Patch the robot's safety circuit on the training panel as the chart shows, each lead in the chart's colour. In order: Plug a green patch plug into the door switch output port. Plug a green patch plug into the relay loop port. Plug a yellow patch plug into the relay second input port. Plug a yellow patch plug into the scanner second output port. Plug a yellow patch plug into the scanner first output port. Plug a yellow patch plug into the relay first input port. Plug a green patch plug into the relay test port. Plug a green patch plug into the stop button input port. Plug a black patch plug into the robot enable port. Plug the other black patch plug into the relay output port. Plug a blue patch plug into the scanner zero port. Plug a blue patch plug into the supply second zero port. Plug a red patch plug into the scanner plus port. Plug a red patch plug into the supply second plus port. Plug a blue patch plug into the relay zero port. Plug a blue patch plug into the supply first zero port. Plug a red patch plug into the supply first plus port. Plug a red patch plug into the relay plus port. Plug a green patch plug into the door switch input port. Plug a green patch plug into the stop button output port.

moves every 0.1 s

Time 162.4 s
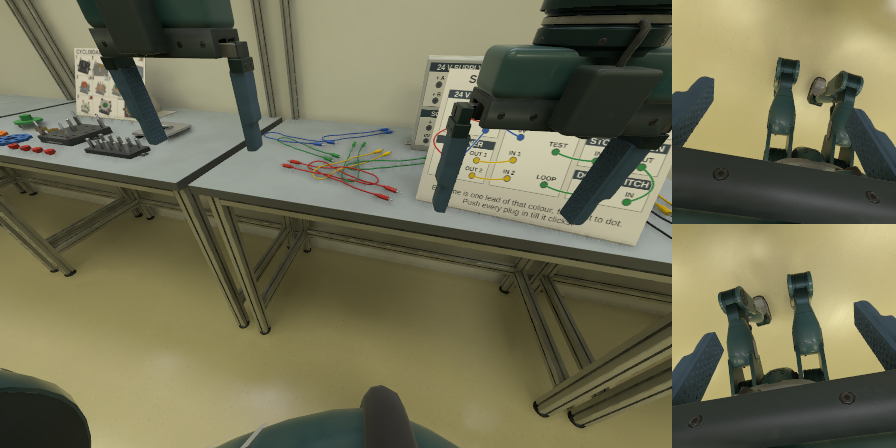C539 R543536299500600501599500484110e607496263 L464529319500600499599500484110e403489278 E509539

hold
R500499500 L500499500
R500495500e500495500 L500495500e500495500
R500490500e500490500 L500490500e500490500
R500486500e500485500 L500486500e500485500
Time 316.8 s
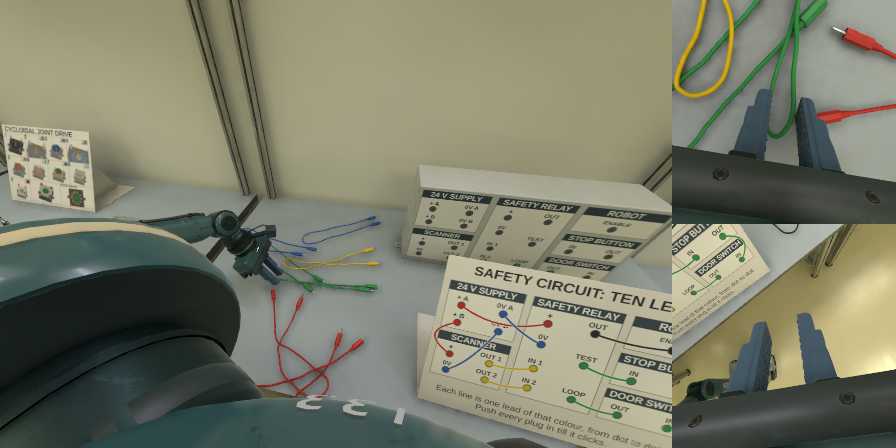C540 R633559228526590535580500440024e607547145 L460643356547588495490500401022e394565302 E537540

hold
hold
hold
hold
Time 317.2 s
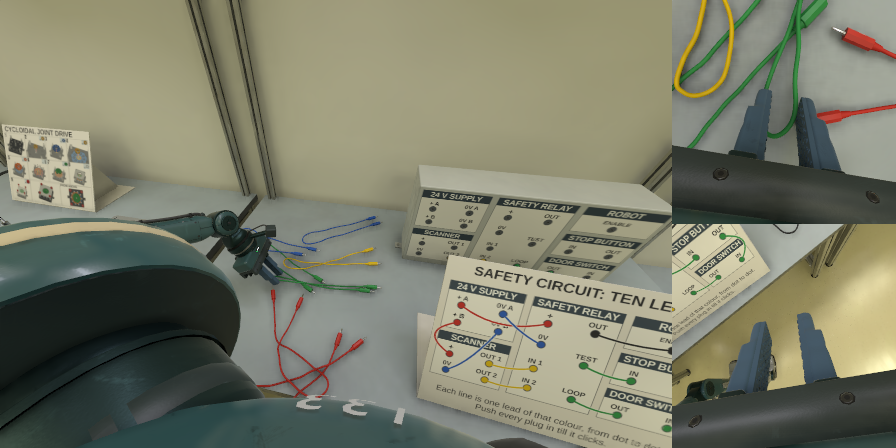C540 R633559228526590535580500440024e607547145 L460643356547588495490500401022e394565302 E537540

hold
L498496500
L496490501
L495483501
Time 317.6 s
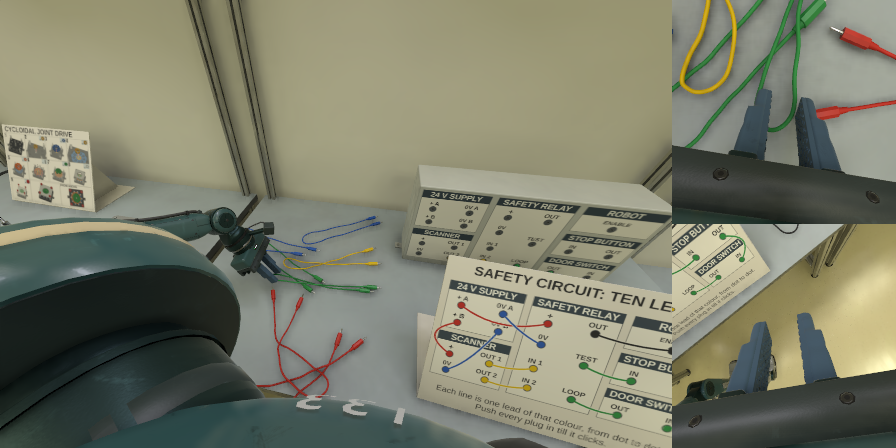C540 R633559228526590535580500440024e607547145 L459640356547588495490500401022e393565302 E537540

L496477501499500499503
L506475501499500496500e498496498
Re501503502 L521476502499501494500
L539482502499501492500
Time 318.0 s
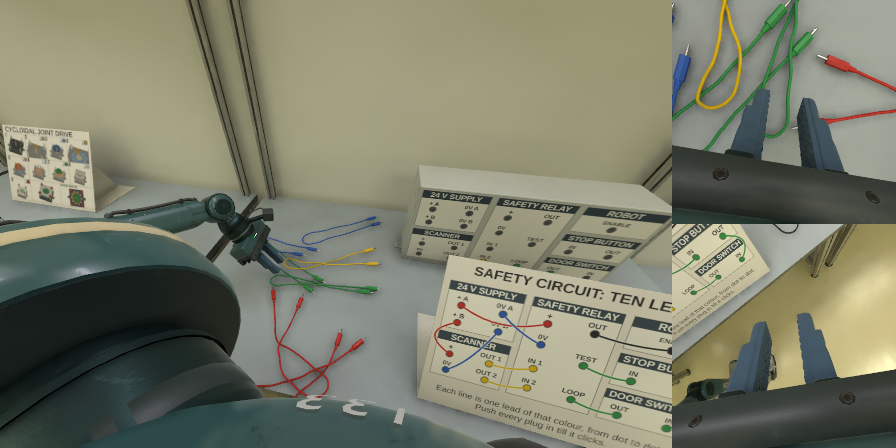C540 R633560228526590535580500440024e607548145 L465630357553585494489500401025e393563301 E537540

L552488501499501491500
L551492499499501492500
L544495499500501494500e514506518
L541497499500501494500e516531507
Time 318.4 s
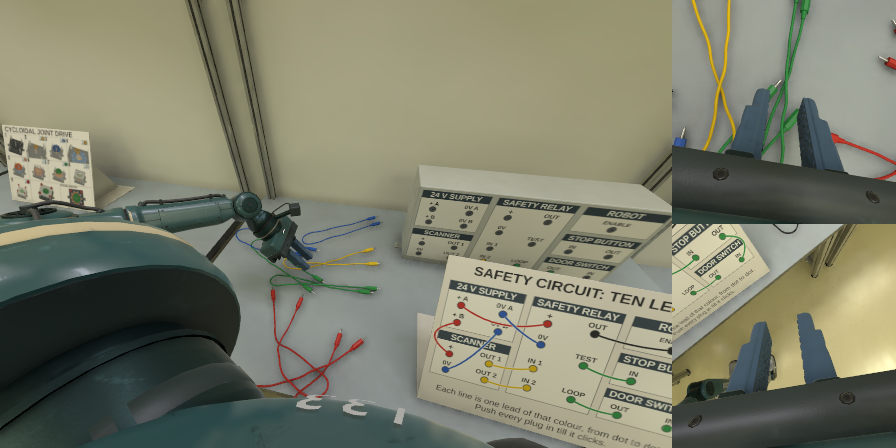C540 R633560228526590535580500440024e607548145 L485627357561579492487500401025e398562311 E537540

L544497498499502494500e522545503
L545497498499502494500e526541505
L536497499500502495500
L523499499500501497500
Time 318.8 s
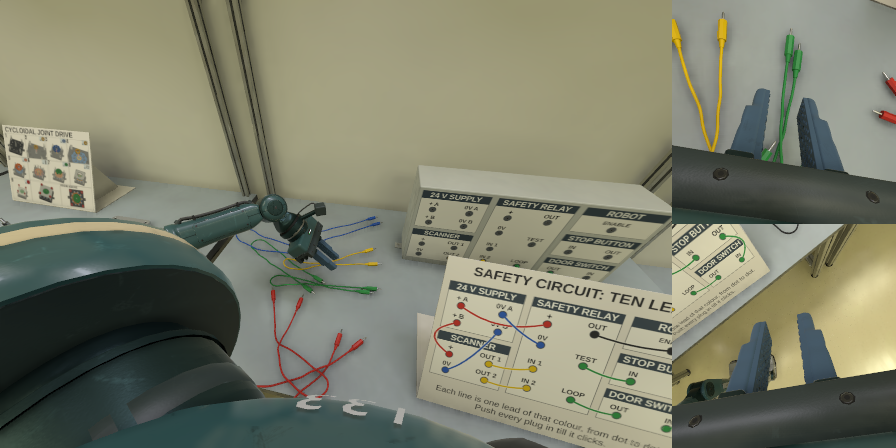C540 R633560228526590535580500440024e607548145 L501626356567573489485500401025e407578313 E537540

L511499499
L504499500
hold
hold
hold
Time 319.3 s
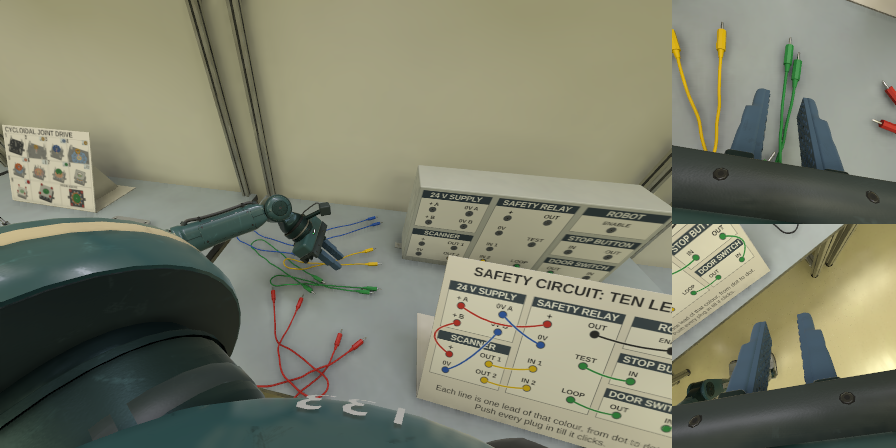C540 R633560228526590535580500440024e607548145 L503626356567573490485500401025e409580314 E537540

B502498508
B505495524
B509491542
B511488554
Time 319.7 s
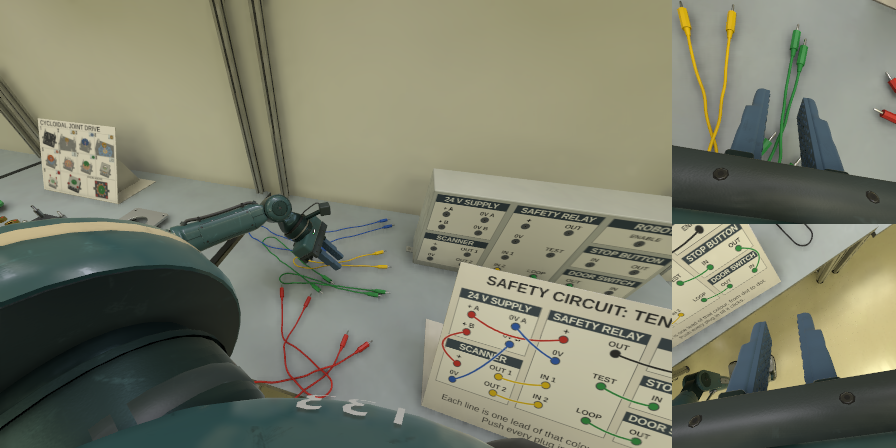C540 R633560228526590535580500440024e605548143 L503626356567573490485500401025e411580315 E537540

B512487558
B511489552
B509492539
B504496520
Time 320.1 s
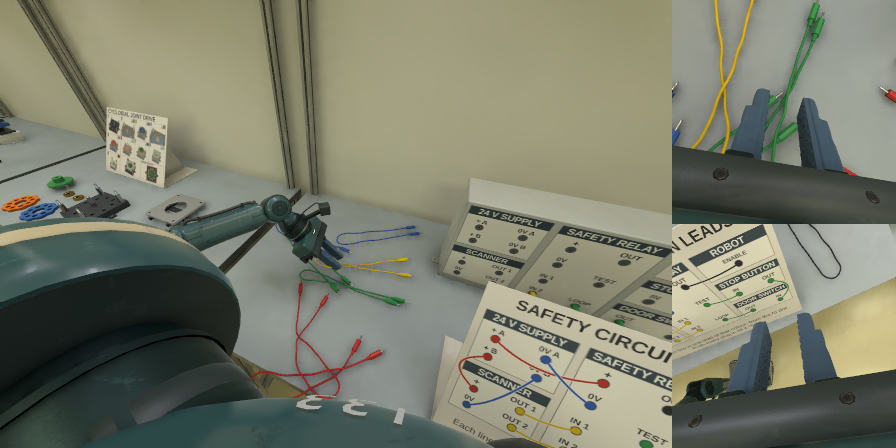C540 R633560228526590535580500440024e606548144 L503626356567573490485500401025e410580314 E537540

B502497512
B503495521
B506490539
B508486553
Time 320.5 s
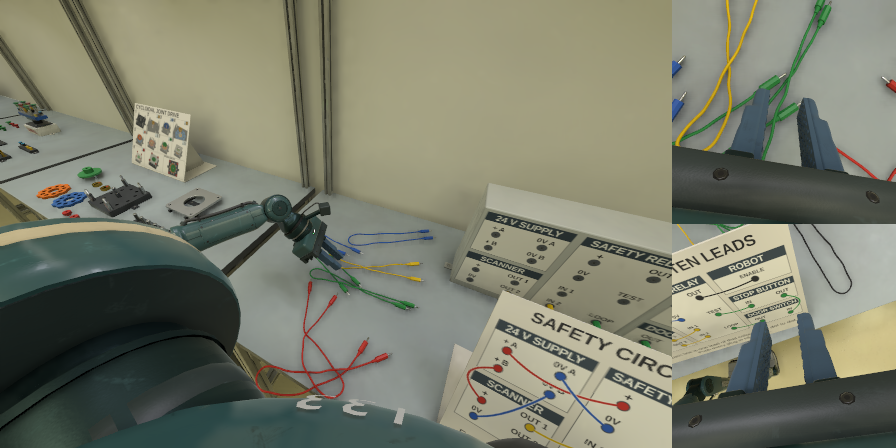C540 R633560228526590535580500440024e605548143 L503626356567573490485500401025e411580315 E537540

B509485558
B509486554
B507489542
B504494524
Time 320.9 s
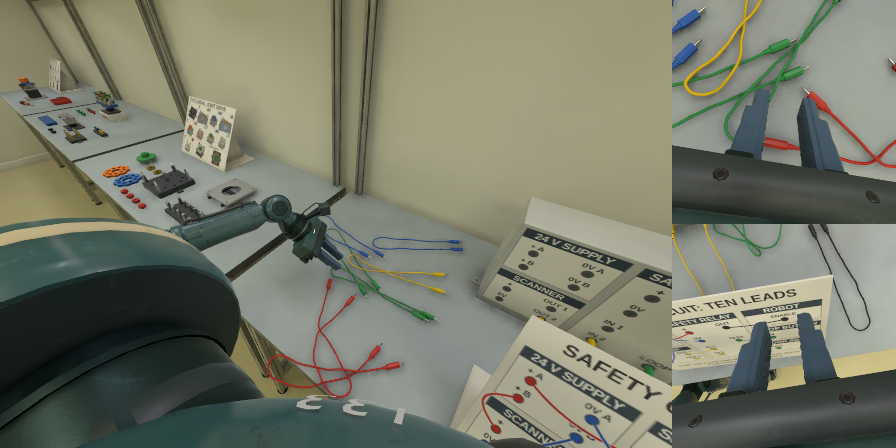C540 R633560228526590535580500440024e606548144 L503626356567573490485500401025e410580314 E537540

hold
hold
hold
hold
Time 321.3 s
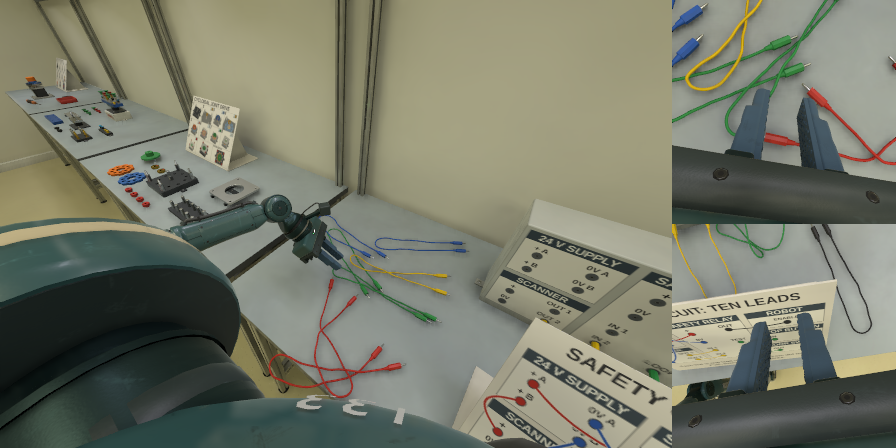C540 R633560228526590535580500440024e607548145 L503626356567573490485500401025e410580314 E537540

hold
E492500
E469500
E436500
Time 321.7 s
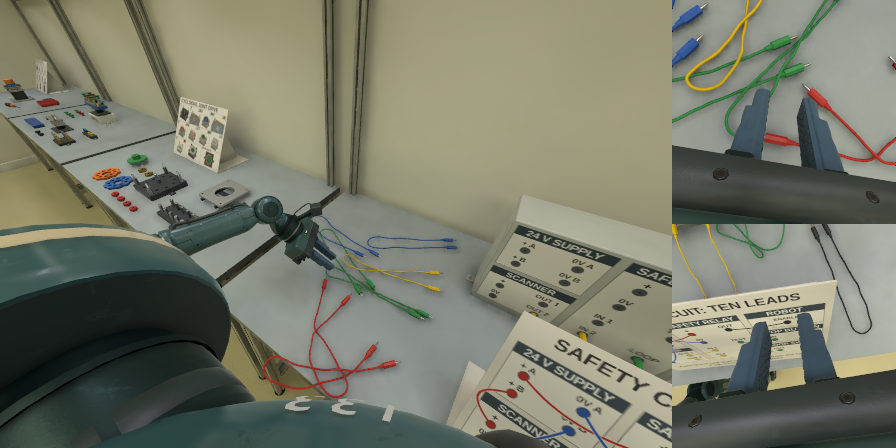C540 R633560236524590536584500445024e612548152 L495626356568573494491500400025e404580307 E533540

E403500
E379500
E369500
E376500
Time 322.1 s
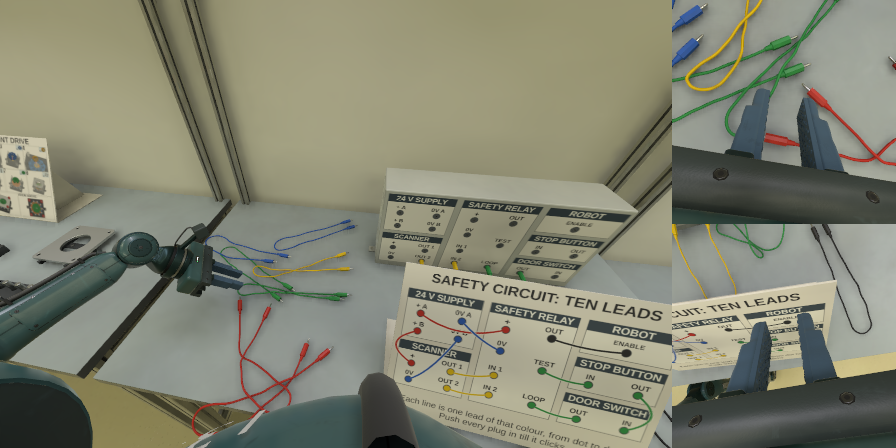C540 R613560298503590543600500492024e635548215 L435626337562573527540500408025e378580251 E505540

E398500
E432500
hold
hold
